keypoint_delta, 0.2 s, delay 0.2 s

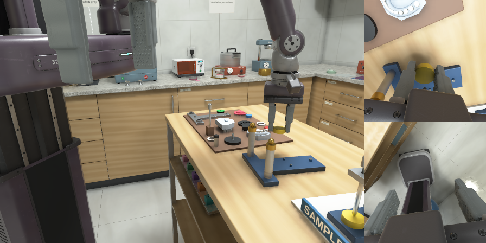R -69 22 255, 0 100 0, -44 0 -90, 94. L 265 242 632, 0 100 1, 95 0 -32, 32. Base. Camera 1187, -1 33 95, 100 3 0

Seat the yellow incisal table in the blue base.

R500500500 L541519455487499489517500505 B500500500
